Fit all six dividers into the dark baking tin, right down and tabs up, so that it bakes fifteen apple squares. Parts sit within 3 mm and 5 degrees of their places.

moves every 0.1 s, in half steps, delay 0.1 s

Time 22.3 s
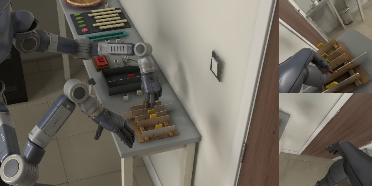C539 R479779537500600500599500489096t515488623i521606624m504606625r487607622l472604602e408771492 L512819635503600490470510595000t515462624i523447625m505447625r491460559l480462557e439790697

L496406506
L488412526e509458518
L480432553e493468533
L473466579499500498500e473490542
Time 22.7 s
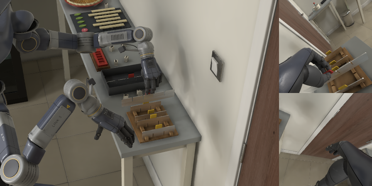C539 R479779537500600500599500489096t515488623i521606624m504606625r487607622l472604602e408771492 L510800639503600491470510595000t515462624i523447625m505447625r491460559l480462557e440782701

L467494594501500497500
L467506598
L466506596
L466506596
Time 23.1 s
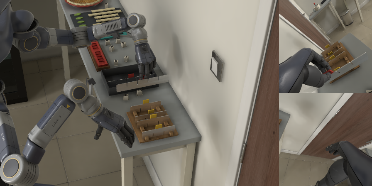C539 R479779537500600500599500489096t515488623i521606624m504606625r487607622l472604602e408771492 L503799663504599491470510595000t515462624i523447625m505447625r491460559l480462557e430785711

L466506596501500497500e458504535
L466508596e457500534
L464506597e463498527
L466506596e466498524
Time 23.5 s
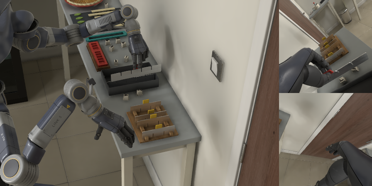C539 R479779537500600500599500489096t515488623i521606624m504606625r487607622l472604602e408771492 L496801682506599491470510595000t515462624i523447625m505447625r491460559l480462557e420786718

L467508594502500499500e470494522
L472514577
L479522557
L489526532
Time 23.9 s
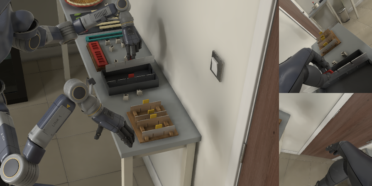C539 R479779537500600500599500489096t515488623i521606624m504606625r487607622l472604602e408771492 L490804701506599492470510595000t515462624i523447625m505447625r491460559l480462557e413786721

L494522513
L496512501
hold
hold
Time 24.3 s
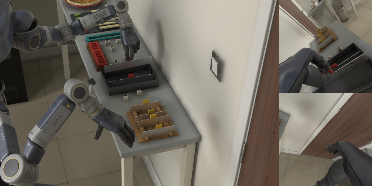C539 R479779537500600500599500489096t515488623i521606624m504606625r487607622l472604602e408771492 L489808704506599492470510595000t515462624i523447625m505447625r491460559l480462557e413787721

L497498499
hold
L497502497501500497500
L495510493502500493500
L493516494
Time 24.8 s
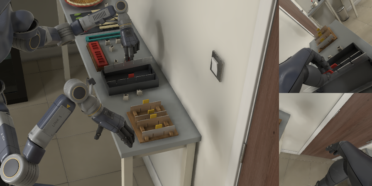C539 R479779537500600500599500489096t515488623i521606624m504606625r487607622l472604602e408771492 L489809703508599492471510595000t515462624i523447625m505447625r491460559l480462557e411789721

L495520498
L496520500
L494518500
L495516498
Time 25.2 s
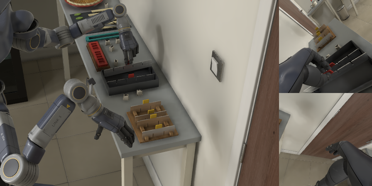C539 R479779537500600500599500489096t515488623i521606624m504606625r487607622l472604602e408771492 L488814703509599493471510595000t515462624i523447625m505447625r491460559l480462557e410792720

L497516499
L500520500499502503500
L503524501497502508500
L503526501497500510500
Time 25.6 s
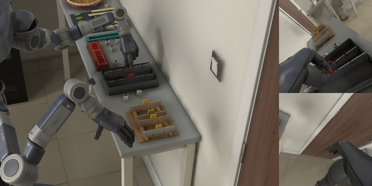C539 R479779537500600500599500489096t515488623i521606624m504606625r487607622l472604602e408771492 L489818703506599491471510595000t514462624i523447625m505447625r491460559l480462557e411793719

L502526499498500507500e508496499
L501520497
L500514500
L498508501
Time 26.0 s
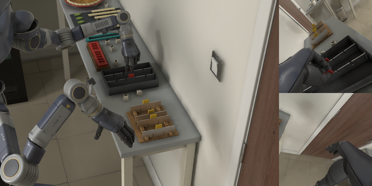C539 R479779537500600500599500489096t515488623i521606624m504606625r487607622l472604602e409771492 L489824704503599490471510595000t515462623i523447625m505447625r491460559l480462557e412793719

L497502499
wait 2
L497502499501500502500t501490497i499506498m500505498l500501501
Lt499500500i500501500m500501500l500500501
Lt500501500i500498500m500498500l500499500
